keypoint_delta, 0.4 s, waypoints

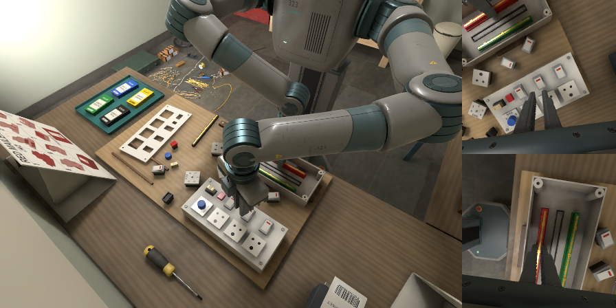R 151 687 505, 1 100 0, -61 0 -79, 8. L 11 600 293, 0 100 1, 54 1 -84, 14. Base. Camera 727, -2 79 62, 100 3 0

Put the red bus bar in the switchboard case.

R502519499492500495502500509 L500500500 B500500500
